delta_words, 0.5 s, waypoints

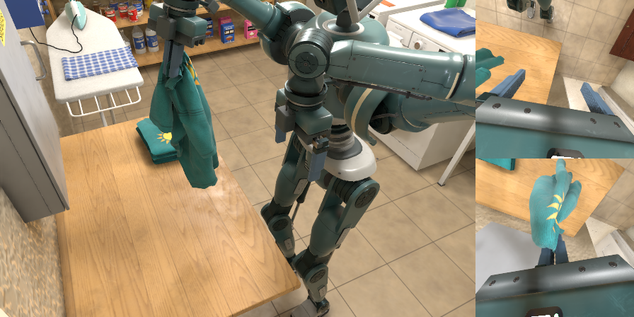R -144 383 697, -24 96 -11, 84 15 -52, 5. L 111 467 520, 0 100 0, 42 0 -91, 110. Base. Camera 928, 0 68 74, 100 0 0

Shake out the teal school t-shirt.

R right 1 down 11 tipaway 0 close 5 L right 1
